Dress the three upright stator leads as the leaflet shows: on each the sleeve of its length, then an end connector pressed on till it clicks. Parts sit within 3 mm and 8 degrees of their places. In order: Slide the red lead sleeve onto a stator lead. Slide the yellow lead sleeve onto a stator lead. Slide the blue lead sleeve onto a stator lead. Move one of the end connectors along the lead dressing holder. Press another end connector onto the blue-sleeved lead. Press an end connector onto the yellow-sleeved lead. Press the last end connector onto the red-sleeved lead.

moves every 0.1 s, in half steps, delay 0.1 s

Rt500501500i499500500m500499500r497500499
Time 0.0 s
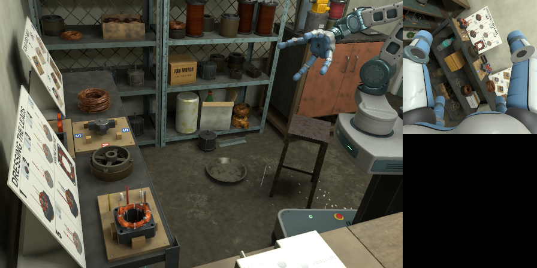C532 R596599545427532440433480571161t500407658i593500658m500593658r407500658e696552564

Rt500508501r484500492
Rt500529507i482500506m500482506r483500491
Rt500533506i482500505m500482505r484500490
Rt500533503i482500505m500482505r487500491
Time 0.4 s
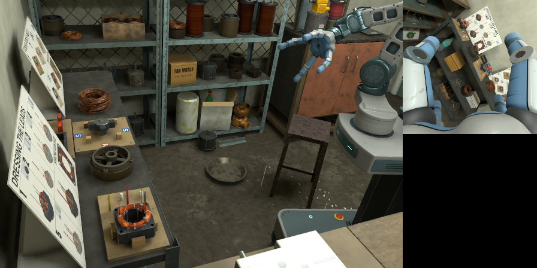C532 R596599545427532440433480571140t500426662i584500661m500584661r393500651e696552564

Rt500533498i481500503m500481503r488500490
Rt500532495i481500502m500481502r489500491
Rt500525494i481500501m500481501
Ri481500500m500481500
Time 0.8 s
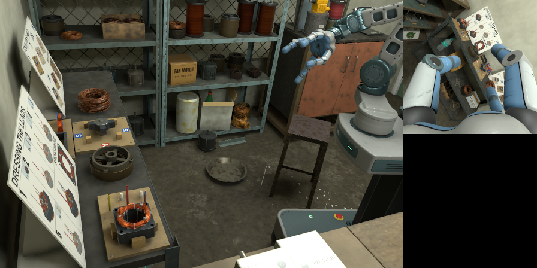C532 R596599545427532440433480571082t500464662i564500665m500564665r380500641e696552564

Ri481500499m500481499
Ri482500498m500482498
Ri482500497m500482497
Ri482500496m500485497
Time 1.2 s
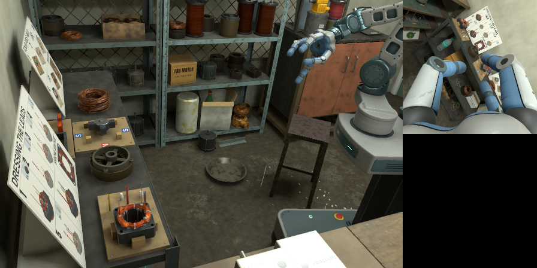C532 R596599545427532440433480571043t500477658i539500664m500539664r376500638e696552564

Ri482500495m500489496
Ri483500494m500493497 B502500503
Ri483500493m500494497 B509500511
Ri484500492 B517500523
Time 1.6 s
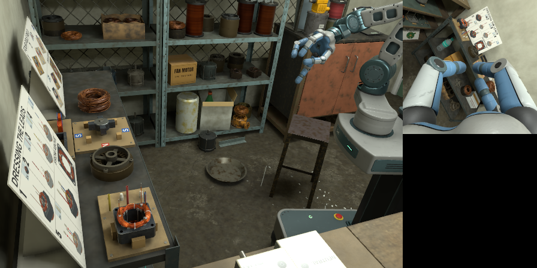C532 R595599544427532439432480571030t500477658i518500658m500526660r376500638e696552564

Ri484500491m500497498 B525501534
Ri485500491 B533501544
Ri486500490 B540502552
R497500498i486500489 B546503560
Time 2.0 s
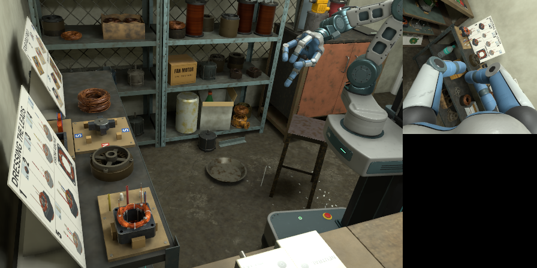C532 R582599532434532432425480563026t500477658i499500647m500522657r376500638e682552563

Ri487500488 B551503566
R499500497i488500488 B555503569
Ri490500488 B558504574
Ri493500490 B559504577
